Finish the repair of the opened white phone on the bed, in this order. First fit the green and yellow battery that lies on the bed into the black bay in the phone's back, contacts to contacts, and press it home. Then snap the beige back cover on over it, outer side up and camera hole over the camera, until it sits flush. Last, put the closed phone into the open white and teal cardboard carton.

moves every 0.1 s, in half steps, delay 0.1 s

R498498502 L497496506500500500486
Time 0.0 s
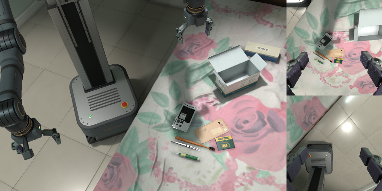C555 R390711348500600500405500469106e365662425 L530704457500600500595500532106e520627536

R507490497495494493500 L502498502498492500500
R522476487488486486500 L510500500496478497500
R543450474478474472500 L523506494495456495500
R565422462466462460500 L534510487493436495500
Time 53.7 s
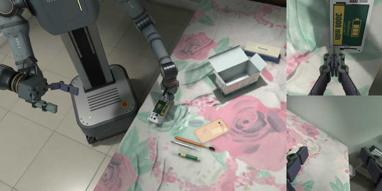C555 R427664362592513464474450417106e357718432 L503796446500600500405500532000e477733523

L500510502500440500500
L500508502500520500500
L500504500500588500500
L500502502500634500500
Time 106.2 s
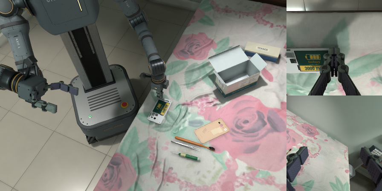C555 R427664362592513464474450417106e357718432 L490797453500600500553500584000e468735531

L499502504500670500500
L499502504502670500500
L499502504502670500500
L499502504502668500500
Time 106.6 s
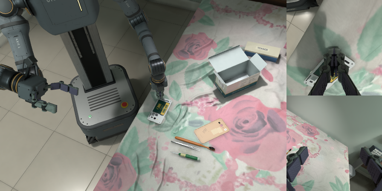C555 R427664362592513464474450417106e357718432 L490797453500600500599500511000e468735532

L499502504502668500500
L499502504500670500500
L498504502500670500500
L498504502500670500500
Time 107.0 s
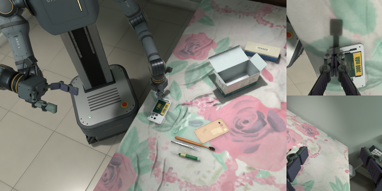C555 R427664362592513464474450417106e357718432 L490797453500600500571500429000e468735531

L498502502500670500500
L497502504502670500500
L497502504502670500500
L499502504502670500500
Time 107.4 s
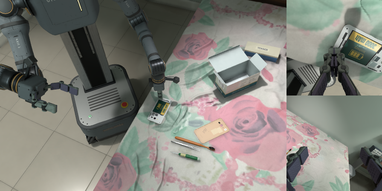C555 R427664362592513464474450417106e357718432 L490797453500600500489500401000e468735531

L499502504500662500500
L499502504500620500500
hold
hold
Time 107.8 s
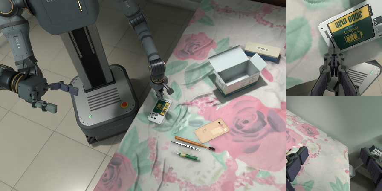C555 R427664362592513464474450417106e357718432 L490797453500600500419500442000e468735532

hold
L499502504502506500500
hold
hold
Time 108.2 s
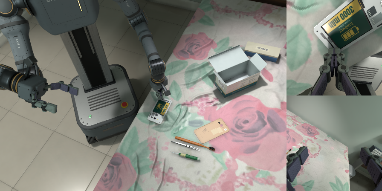C555 R427664362592513464474450417106e357718432 L490797453500600500412500453000e468735532

hold
L500498502
L499492504500492500500
L500492502500450500500
L500492502500402500500
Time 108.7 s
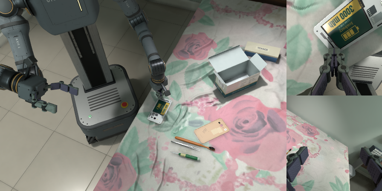C555 R427664362592513464474450417106e357718432 L490797453500600500412500453000e468735531

L498496502500364500500
L498496500500344500500
L498498500500336500500
L500498500500334500500
